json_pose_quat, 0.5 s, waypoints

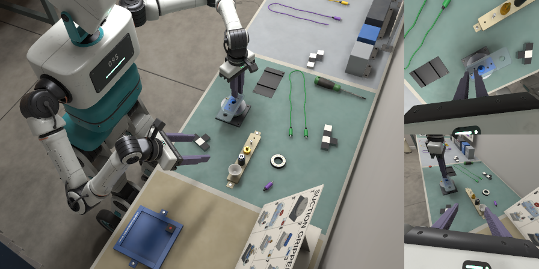R 487 -76 177, 37 68 -63, 88 -48 0, 80. L 456 253 84, 0 0 -100, -30 -96 0, 16. Base. Camera 906 -639 1243, -33 47 -82, 86 50 -6
{"right": {"position": [0.487, -0.076, 0.177], "rotation": [0.219, -0.777, -0.461, -0.369], "gripper": 0.080}, "left": {"position": [0.456, 0.253, 0.084], "rotation": [0.000, -0.989, 0.150, -0.001], "gripper": 0.016}, "base": [0.000, 0.000, 0.000]}

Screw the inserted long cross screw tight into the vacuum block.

{"left": {"position": [0.455, 0.253, 0.085], "rotation": [0.000, -0.921, -0.389, -0.001]}}
